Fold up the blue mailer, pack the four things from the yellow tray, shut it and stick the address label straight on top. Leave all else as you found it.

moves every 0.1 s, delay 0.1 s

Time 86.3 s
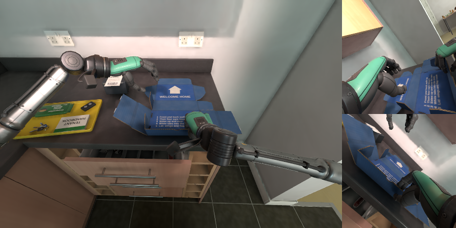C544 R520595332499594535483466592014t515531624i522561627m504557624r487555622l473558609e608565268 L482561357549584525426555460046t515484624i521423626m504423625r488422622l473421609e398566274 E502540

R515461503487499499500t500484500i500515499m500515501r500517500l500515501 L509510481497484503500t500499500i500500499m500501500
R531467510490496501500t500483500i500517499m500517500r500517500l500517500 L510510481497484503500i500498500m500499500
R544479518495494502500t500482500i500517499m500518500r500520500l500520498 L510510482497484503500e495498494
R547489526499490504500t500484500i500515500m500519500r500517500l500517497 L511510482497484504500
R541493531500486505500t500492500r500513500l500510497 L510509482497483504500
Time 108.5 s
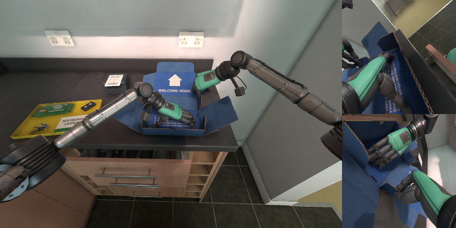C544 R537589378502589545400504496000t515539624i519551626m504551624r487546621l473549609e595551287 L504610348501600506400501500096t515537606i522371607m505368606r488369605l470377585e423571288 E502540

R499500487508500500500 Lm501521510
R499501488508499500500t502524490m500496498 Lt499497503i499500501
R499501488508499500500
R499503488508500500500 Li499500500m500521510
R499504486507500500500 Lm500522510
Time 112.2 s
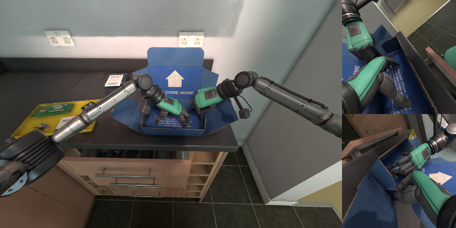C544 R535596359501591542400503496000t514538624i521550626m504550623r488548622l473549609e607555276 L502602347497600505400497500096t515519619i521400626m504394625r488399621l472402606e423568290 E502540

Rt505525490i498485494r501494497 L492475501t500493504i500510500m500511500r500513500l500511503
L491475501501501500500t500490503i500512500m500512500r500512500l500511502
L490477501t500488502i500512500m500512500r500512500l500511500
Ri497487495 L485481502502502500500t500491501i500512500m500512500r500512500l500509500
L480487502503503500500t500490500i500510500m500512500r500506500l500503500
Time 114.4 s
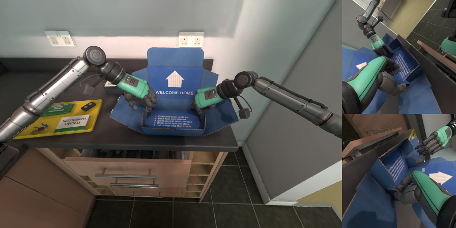C544 R535596359501591542400503496000t514538624i522550626m505551623r487548622l473549609e607555276 L474582350501598521401498514038t515480624i521427625m504426625r488426622l473424609e404561283 E502540

Re501498500 L501530499t500495500m500504500r500505500l500504500
L501527500t500495500i500505500m500504500r500505500l500504500
L501519500t500496500i500505500m500504500r500505500l500504500
Lt500496500i500505500m500504500r500505500l500505500
Lt500496500i500505500m500504500r500505500l500505500
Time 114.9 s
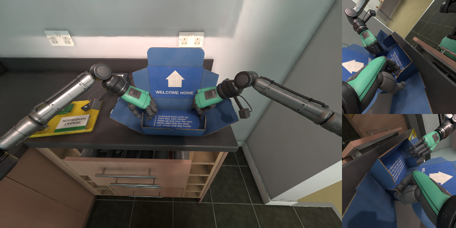C544 R535596359502591542400503496000t515538625i522550626m504550624r488548621l473549609e608554276 L474594349501598520401498514025t515473624i521434625m504432625r488433622l473430609e403564281 E502540

Lt500496500i500505500m500505500r500505500l500505500
Lt499496500i500505500m500505500r500505500l500506500
Lt499496500i500505500m500505500r500505500l500506500
L500503501t500495500i500505500m500505500r500505500l500506500
L501506501t500495500i500505500m500505500r500505500l500506500
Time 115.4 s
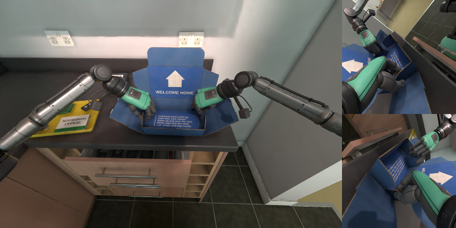C544 R535596359502591542400503496000t515538625i522550626m504550624r488548621l473549609e608554276 L474594349501598521401498514011t515467625i521442625m504440625r488441622l472439609e403564281 E502540

L503510505t500495500i500506500m500505500r500505500l500506500
L505511509t500495500m500505500r500505500l500505500
L505511510t500500499i500501499m500505500
L503511509t501491497i500506498m500501499r500505500l500504500
L501507506t502478491i499513495m501503498
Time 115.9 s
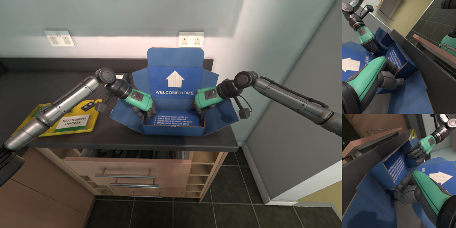C544 R535596359502591542400503496000t515538625i522550626m504550624r488548621l473549609e607554276 L475598352501598520401498514001t515463625i521446626m504447625r488449622l472447610e406566282 E502540

Lt504467484i498519492m501506496
Lt504467482i498522489m501508495
Lt504467483i497523489m500509495l500501500
Lm500510495
Lr500501499
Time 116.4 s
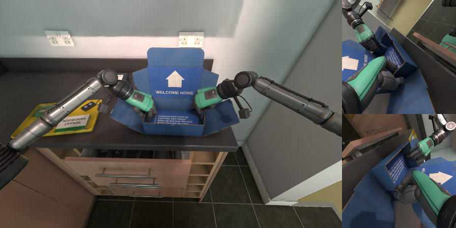C544 R535596359502591542400503496000t515538625i522550626m504550624r488548621l473549609e607554276 L476600353501598521401498514000t516459624i521447626m504447625r488452622l472450610e407566282 E502540

R502507501t507524490i498486494r501494496
R502510501t507522492i498487495m500498499 Lr501505497
R502515500t506520492i497489495m500499499r501495497
R501520500i496490496r500496498
R502524500t505519493r500497498 Lt504468483r500502499
R502524500
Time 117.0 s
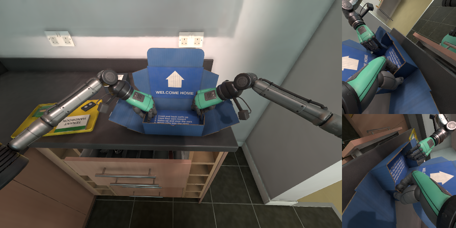C544 R535598359501591542400503496000t516537625i522550626m504550623r488548621l473549609e607555276 L476600353501598521401498514000t516458624i521447626m504447625r488454621l472451610e407566283 E502540

R502521500t503517494
R502516500
R502512500r501497499
Rt502517494i498490496m500499500
L500501501
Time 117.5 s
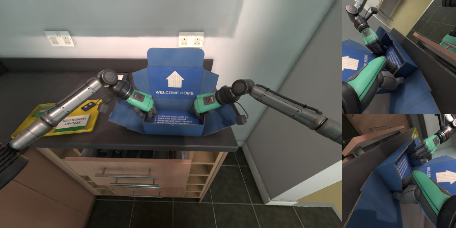C544 R535603359501591542400503496000t517538625i521550626m504551623r487549621l473549609e607556275 L476600353501598521401498514000t516458624i521447626m504447625r488453621l472451610e407566283 E502540

hold
R501509500500500500500
R501509500503500500500 Lt503468483i497524488r501503499
R502510499505501499500
R502510499506501499500t502516495i500489496m500498499
R501509499507500499500
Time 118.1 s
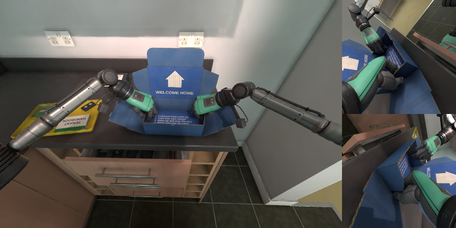C544 R535603359502588547400504497000t516538624i520550626m504551624r487549621l472549609e608557274 L476600353501598521401498514000t515459624i522447626m504447625r488454621l472451610e407566282 E502540

R501509498508500499500
R501509498508500500500t502516494i499491496
R501509498508500500500
R501508498508500499500
R501508498508500499500
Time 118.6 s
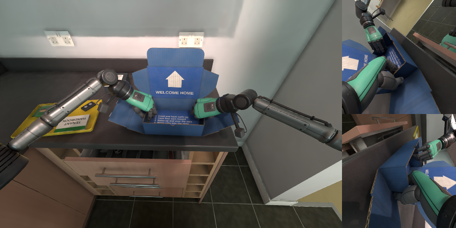C544 R535604359502580560400505498000t516536625i522549625m504550623r488549621l473549609e611558269 L476600353501598521401498514000t516459624i522447626m504447625r488454621l472451610e407566282 E502540

R502508498508500499500t502518494i499493498
R502508498508500499500
R501508498508500499500
R501507498508500500500
R500507498507501500500
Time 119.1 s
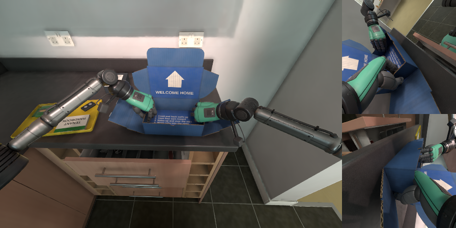C544 R535604358503570572400506498000t515537625i522550626m504551624r488549621l473549609e613559265 L476600353501598521401498514000t516459624i522447626m504447625r488454621l472451610e407566282 E502540

R500507498507500500500
R501507498506500499500
Lt503469483i497525487r500501500
hold
Lr500502499
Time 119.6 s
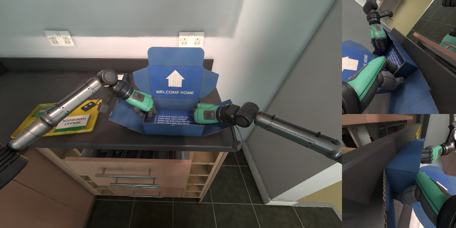C544 R535603358504565576400506500000t516537625i522551626m504551624r488549621l473549609e615560263 L476600353501598521401498513000t515459624i521447626m504447625r488455621l472451610e407566282 E502540

hold
Lt502476488i499519491m501507496r500501499
Rt502516494i498490496 L500498501t501491497i500507498m500502499r500499500
L500496501t500501500i501499500m500499500l500499500
Li501499500m500499500r500498500l500498500
L501497500t500501500i500498500m500498500r500498500l500497500
L501490500t500501500i500498500m500498500r500497500l500497500
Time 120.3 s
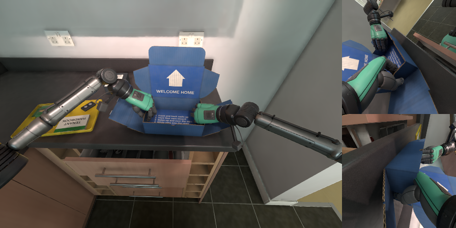C544 R535603358504565576400506500000t516537625i522550626m504550624r488548621l473549609e615560263 L475599353501598521401498513001t515461624i521445626m504446625r488454620l472449610e407566282 E502540

L501480500t500505500i499493499m500494500r500493501l500493500
L501465501t500511500i500489499m500489500r500487501l499484500
L499454501500499499500t500516500i500485499m500485500r500477501l500484500
L492453501500496497500t500517500i500485500m500484500r500483500l500485500
L483461501501492494500i500490500r500490500l500488500
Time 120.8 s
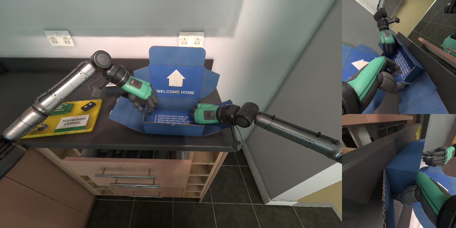C544 R535603358504564576400506500000t516537625i522550626m504550623r488548620l473549609e615560263 L475584353502598521401499513029t515475624i521430625m503431625r488434622l472432610e406562285 E502540

L476475501501488491500r500492500l501491500
L471487500501485490500r500493500
L469493500502484489500
L469493500502484489500e472498468
Rt501517494r500499499 L470493501502484489500e474495468
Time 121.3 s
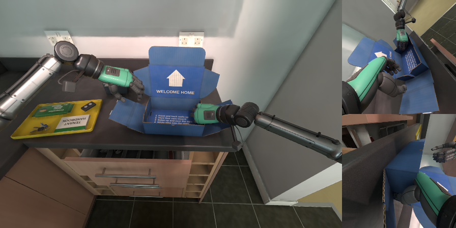C544 R535603358504564576400506500000t516537625i522550626m504550623r488548620l473549609e615560263 L462574353512596526402515490045t515483624i521423625m503423625r488423621l473421610e396560276 E502540

L470493501502484489500
L470494500502485489500
L471494500502485490500
L477495500501488492500
L485496500501492494500
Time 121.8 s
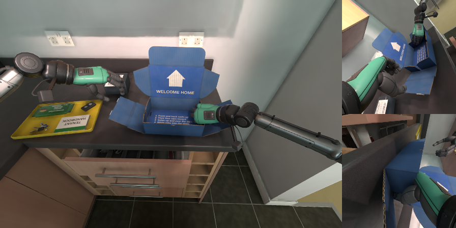C544 R535604358504565576400506500000t515537625i522550626m504550624r487549620l473549609e615560263 L448570354522592534412534465045t515483624i521423625m503423625r488422621l473421610e384557260 E502540

L493498501501496497500
hold
Rm500498498
hold
L500500500
L497503500
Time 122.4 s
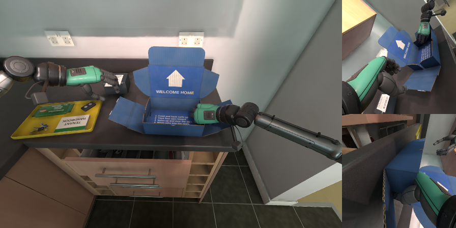C544 R535604358504565576400506500000t515537625i522550626m504550623r487549620l473549609e615560263 L445569354524590536416537461045t515483624i521423625m503423625r488422621l473421610e382555255 E502540

L492508500501499499500
L484517500502499497500
L475527500503498495500
L468535500503498494500
L466538500503497493500
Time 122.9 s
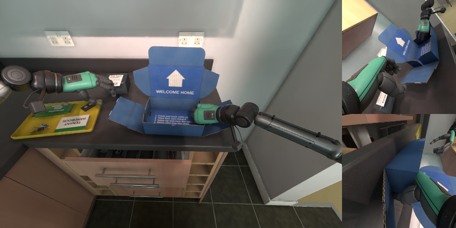C544 R535604358504565576400506500000t515537625i522550626m504550623r487549620l473549609e614560263 L439575354527588538418541461045t515483624i521423625m503423625r488422621l473421610e380556251 E502540

L474540500503498494500e505519486
L486544500502499497500
Rr500499500 L497540500
L503531500500500500500
L507514500
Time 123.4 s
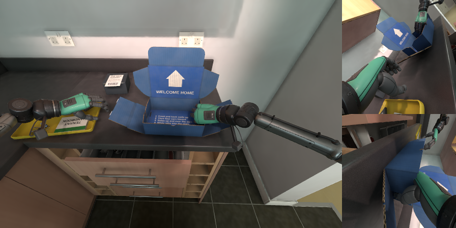C544 R535604358504565576400506500000t515537625i522550626m504550623r487549620l473549609e615560263 L429596354533584543422550461045t515483624i521423625m503423625r488422621l473421610e384566245 E502540

L514497500500501500500
L521483500500502501500
L529476500500503500500
L534477499500505500500e498493510
L538479500500506500500e501496514
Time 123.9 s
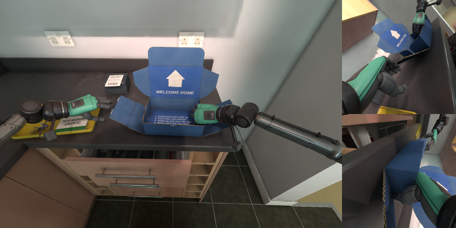C544 R535604358504564576400506500000t515537625i522550626m504550623r487549621l473549609e615560263 L436594354534584542421550463045t515483624i521423625m503423625r488422621l473421610e384566246 E502540

L538482501500508501500e505500518
L536484501500510501500
L533486502500513502500
L531487503499514502500
L530488503499513501500m501500501
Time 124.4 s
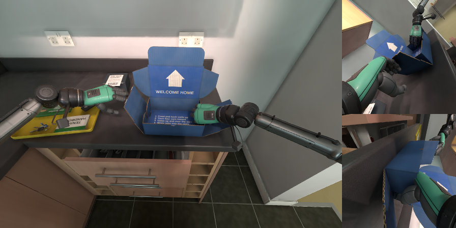C544 R535604358504564576400506500000t515537625i522550626m504550623r487549621l473549609e615560263 L454585354538585536416548476045t515483624i521423625m503423625r488422621l473421610e387567256 E502540

L528491502500511501500
L521495501500508500500
L510497500500504500500
L502499500m500499500
hold
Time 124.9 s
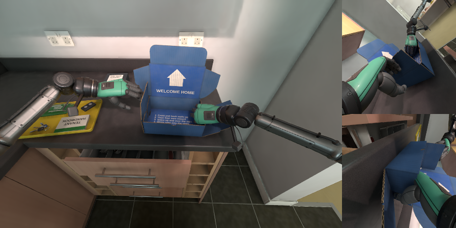C544 R535604358504564577400506500000t515537625i522551626m504550622r487549621l473549609e615560263 L466582354542586529412547490045t515483624i521423625m504424626r488422621l473421610e394569266 E502540

Ri498489496m500499500
L501501501
L503501500499502499500m500499500
L505502499498504498500
L507503498497506498500
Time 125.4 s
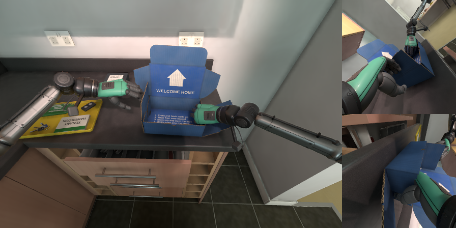C544 R535604358504564577400506500000t515537625i522550626m504550623r487548621l473549609e615560263 L466582354544586528412547491045t515483624i521423625m504423626r488422621l473421610e394569266 E502540

L510504498496506498500m500499499
L515505498497506499500
R502508500 L520505499498506500500
L522506499499505502500
L520506501499504503500i501493501m500500501
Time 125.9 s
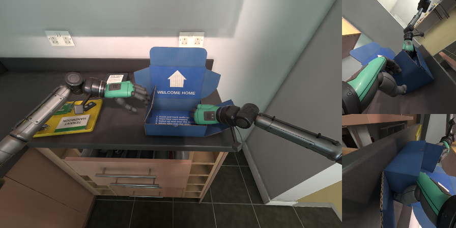C544 R535604358504564577400507500000t515537625i522550626m504550623r487548620l473549609e615560263 L473584353548586519413549498042t515483624i521429625m504423624r488422621l473421610e399571271 E502540

L513504501i501491501
Li501489502
Li501488501
Rt501518494i498488495 Li500489501
Li500491501
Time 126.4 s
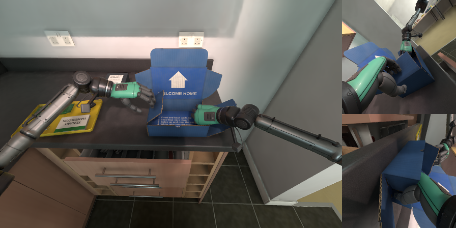C544 R535604358504563578400506500000t515537625i522551626m504550623r487548620l473549609e615560262 L476585353546587517412547500045t515483624i521424625m504423625r488422621l473421610e402571273 E502540

Li500493501
hold
hold
L509503498500499501500i500497500
R501507500 L517506495
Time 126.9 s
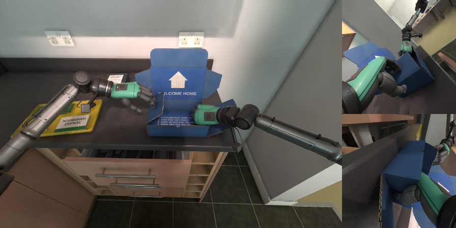C544 R535604358504563578400507500000t515537625i521551626m504550623r487548620l473549609e615560262 L476585353546587517412547499047t515483624i521420626m504423625r488422621l473421610e402572273 E502540

L522512495500499503500i500498500e503502502
R501507500 L520518498500500505500
L513522500500501508500i501500500
L506523500500501509500t500498500i500499499m500501500r500502500
L503518499500501509500t501490499i500504499m500502499r500504500l500503499
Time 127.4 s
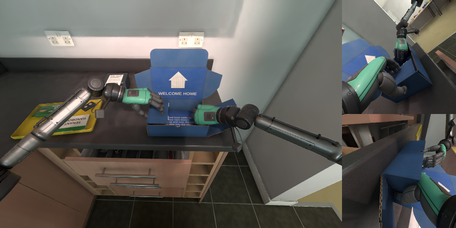C544 R535604358504563577400507500000t515538625i521552626m504550623r487548620l473549609e615561263 L484592351539591517408540499050t515486624i521419626m504423625r488422621l473421610e404572275 E502540

L502511499499500508500
L502506500499500508500m500502500
L502506500498501508500
L503506499498501507500m500502500
L502506499498500507500
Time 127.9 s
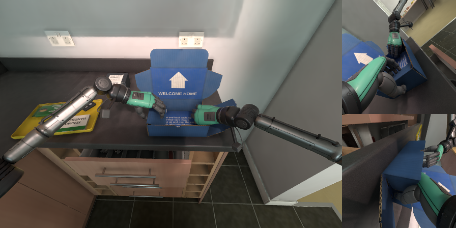C544 R535604358504563577400507500000t515538625i521552626m504550623r487548620l473549609e615560263 L484596351526595515404526499045t514483624i521422625m504424625r488426621l473424609e405571277 E502540

L502506499499500507500t502494500
L502506499499501506500
L502504500499501504500
Lt502493499i500501500
L501502500t502495500i500500501m500500501
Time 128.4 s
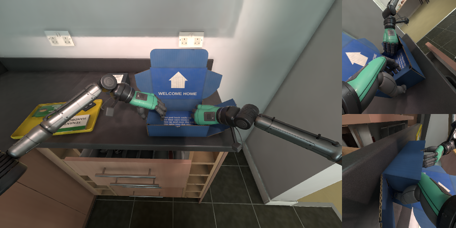C544 R535604358504563577400507500000t515538625i521552626m504550623r487548620l473549609e615561263 L484598351517598514402517500044t514483624i521422625m504425624r488426621l473424609e406569280 E502540

Lt502497500i500499500
Lt502498500
L500504500500500502500t502490499i500503499m500504499
L499509499500501506500t502486498i500505500
Rt501517494i499486494 L498511499499502508500t502484498i500507500m501506499r500502500l500502500
L499509499499502506500t502485497i500507499m501506499r500503500l500503500
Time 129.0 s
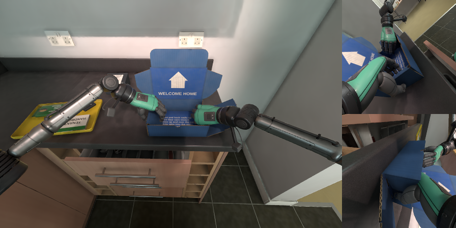C544 R535604358504563577400507500000t515538625i521552626m504550623r487548620l473549609e615560263 L483600350512598514401512500039t515479624i521425625m504426625r488426621l473424609e406569280 E502540

L499507499500503504500t502485497i500507499m500507499r500504500l500504500
L499506499500503504500t502484497i500506499m500506499r500503500
L499505499500503504500t502484496i500506499m500505499r500503500l500503500
L499504499500503503500t502484496i500506499m500505499r500503500l500503500
L499504499499503503500t502484496i500507499m500505500r500503500l500503500
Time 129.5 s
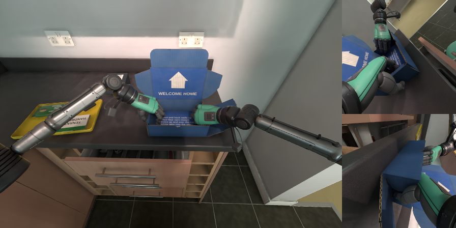C544 R536604358504563578400506500000t516537625i524551626m504550623r487548620l473549609e615561262 L482602350505599514400504505023t515471623i521432624m504433624r488432621l473429609e407567282 E502540

L499504499499503503500t502484496i500507499
L498504500500503503500t502482495i500509498m501506499r500502500l500502500
L496505500500503502500t502481494i500511497m501508498r500502500l500502500
L496505500t502480494i500512497
L496505499499502501500t502479493i500513497m500509497
